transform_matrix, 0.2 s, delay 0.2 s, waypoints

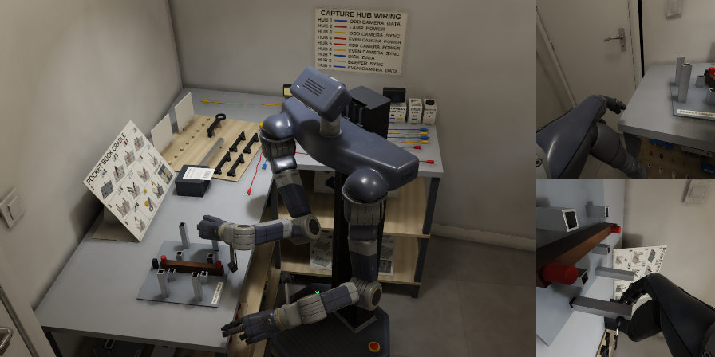R 392 -175 112, -46 -70 -55, 79 -61 11, 15, tips 14 31 124, 23 61 125, 6 61 125, -10 43 56, -22 42 51. L 501 175 38, 15 -58 -80, -95 15 -28, 96, tips 15 12 123, 23 -106 124, 6 -106 125, -10 -40 66, -21 -39 60. Base. Camera 925 1011 1260, -44 -67 -60, -82 57 -5
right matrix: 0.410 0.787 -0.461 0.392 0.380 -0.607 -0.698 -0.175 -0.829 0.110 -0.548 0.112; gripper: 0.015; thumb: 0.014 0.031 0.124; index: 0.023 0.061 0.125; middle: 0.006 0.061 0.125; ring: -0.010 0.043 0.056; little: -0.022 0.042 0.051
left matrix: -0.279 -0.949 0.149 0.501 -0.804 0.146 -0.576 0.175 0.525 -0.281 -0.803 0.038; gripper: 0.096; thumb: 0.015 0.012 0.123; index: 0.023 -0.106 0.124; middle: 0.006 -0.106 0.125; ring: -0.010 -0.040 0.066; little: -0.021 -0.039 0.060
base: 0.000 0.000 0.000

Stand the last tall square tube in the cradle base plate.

right matrix: 0.409 0.787 -0.461 0.392 0.380 -0.607 -0.698 -0.174 -0.829 0.110 -0.548 0.102; gripper: 0.001; thumb: 0.016 0.046 0.119; index: 0.023 0.053 0.122; middle: 0.006 0.055 0.123; little: -0.021 0.042 0.051
left matrix: -0.279 -0.948 0.150 0.501 -0.805 0.146 -0.575 0.175 0.524 -0.281 -0.804 0.038; ring: -0.010 -0.041 0.066; little: -0.021 -0.039 0.061
